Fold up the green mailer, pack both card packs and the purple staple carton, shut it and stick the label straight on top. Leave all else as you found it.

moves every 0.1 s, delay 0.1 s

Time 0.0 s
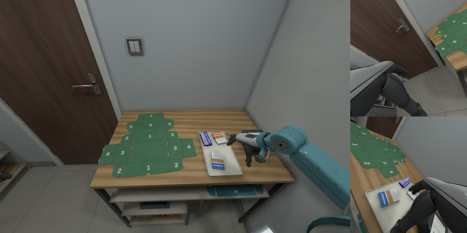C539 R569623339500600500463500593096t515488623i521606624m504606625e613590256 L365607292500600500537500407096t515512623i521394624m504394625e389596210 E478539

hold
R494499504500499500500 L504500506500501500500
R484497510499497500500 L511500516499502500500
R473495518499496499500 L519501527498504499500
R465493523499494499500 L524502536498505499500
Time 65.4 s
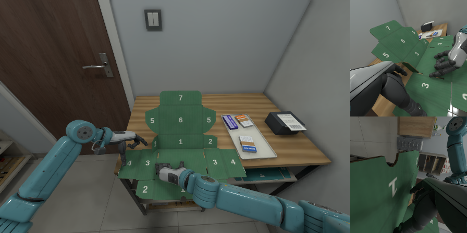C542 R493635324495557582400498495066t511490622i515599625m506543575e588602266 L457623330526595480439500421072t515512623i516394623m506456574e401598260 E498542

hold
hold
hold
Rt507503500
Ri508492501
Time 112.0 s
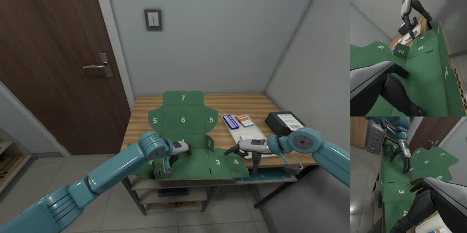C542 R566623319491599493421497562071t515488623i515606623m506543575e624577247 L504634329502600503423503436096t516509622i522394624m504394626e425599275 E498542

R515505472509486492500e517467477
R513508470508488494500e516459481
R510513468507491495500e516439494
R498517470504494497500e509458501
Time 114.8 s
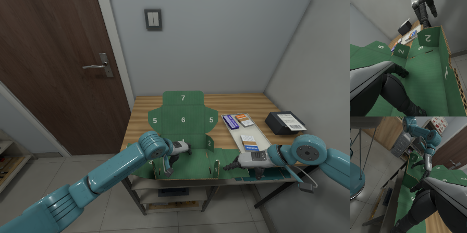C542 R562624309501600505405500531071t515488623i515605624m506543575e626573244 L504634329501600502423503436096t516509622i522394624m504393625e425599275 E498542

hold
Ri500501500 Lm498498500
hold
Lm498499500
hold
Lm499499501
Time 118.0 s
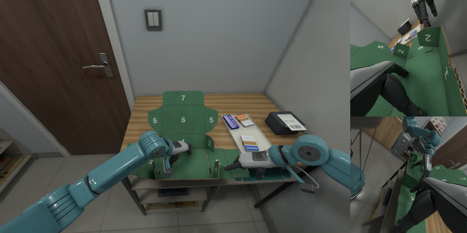C542 R563624309501600505405499532069t515489623i515603625m506543575e627573244 L504634329501600502423502436096t516510622i522394624m504393625e425599275 E498542

R508506502506514511500t500511500i500492499e507488476
R508505502506515511500t500510495i500491490
R508505501506515511500t500512488i500489485 Lm498501502
R507506501506515511500t500512483i500490483
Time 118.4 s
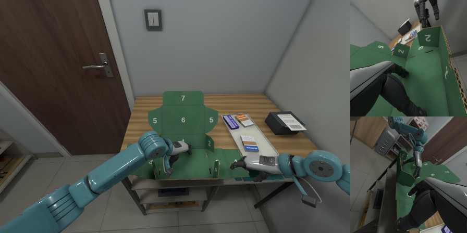C542 R565626310488598514415483550047t515504624i515587624m506543575e630568234 L504634329501600502423503436096t516510622i522394624m504393625e425599275 E498542

R507507502506515511500t500506489i500498492
R507508502506515511500t500504493i500499496 Lm498502501
R508512502506515510500t500504499i500498500m500500499
R508518502505513508500t500501498i500499499m500501500
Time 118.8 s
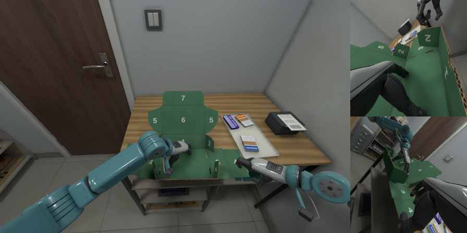C542 R568628310477594527432465564031t516515609i516579609m506543575e628570224 L504634329502600503423503436096t516510622i522394624m504393625e425599275 E498542

R506526503503508505500t500502499i500497499m500500499 Lt503498501
R502528506501503503500t500506499i501494498m500500497
R498522512t500499500i500501500m500500501 Lm499502502
R496513516m500500501
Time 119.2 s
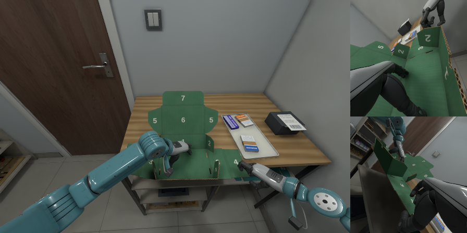C542 R570637312473590534444456570026t516518607i516575607m506544573e621581217 L504634329502600502423503437096t516510622i522394624m504394625e425599275 E498542

R495504519
R496494517500499500500
R497483510500497500500 Lm499501501
R496474503500496500500
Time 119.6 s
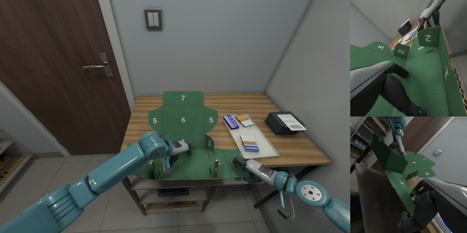C542 R568638318472590534443456570029t516516607i516578608m506543574e620585223 L504634329502600503423503436096t516510622i522394624m504394626e425599275 E498542

R494469500500495500500
R489466500499494500500
R483463501499493500500
R477462502500493500500
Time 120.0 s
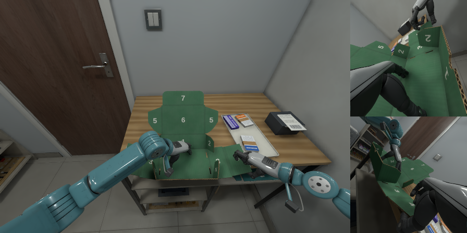C542 R565626319470590532439456566030t516516607i516578608m506543574e625577226 L504634329501600502423503436096t516510622i522394624m504394625e425599275 E498542

R472465504500492500500t500501499
R471471505500493500500
R475480506500494500500
R482488504
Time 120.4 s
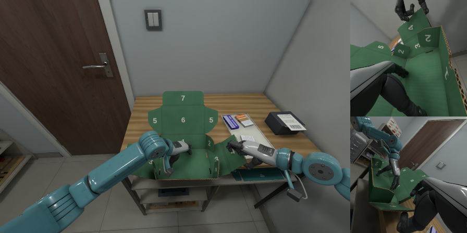C542 R554612319468590529432457559029t516516607i516578608m506543574e627573234 L504634329501600502423503436096t516510622i522394624m504394625e425599275 E498542

hold
R502503501
R514513499500502501500 Lm500501501
R524522497500505501500
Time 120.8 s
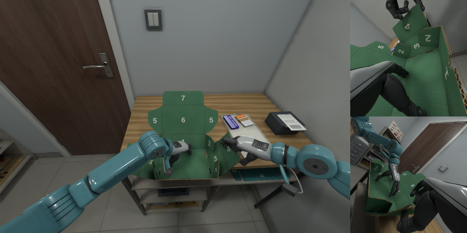C542 R550609320467590528430456557029t516517607i516578608m506543574e626575237 L504634329501600502423503436096t516510622i522394624m504394625e425599275 E498542

R531530497499507500500t501499500
R534535498500508499500
R534537500500508500500
R534527501500506500500
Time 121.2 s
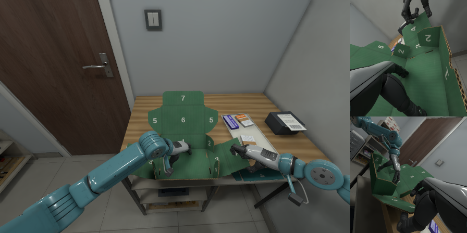C542 R562620319469590531436456563029t516516607i516578608m506543574e627573229 L504634329501600502423503436096t516510622i522394624m504394625e425599275 E498542

R533504502
R527479502500499499500t499500500
R513461501499497499500 Lm499501501
R502453501499497500500
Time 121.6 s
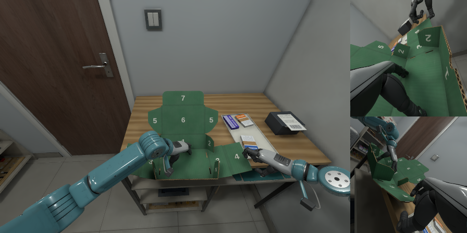C542 R575622319470590533439456565029t516516607i516578608m506543574e626575223 L504634329501600502423502436096t516510622i522394624m504394625e425599275 E498542

R498452502498499502500
R496459504496501505500 Lm499501502
R492472507492502510500
R489486510490503513500
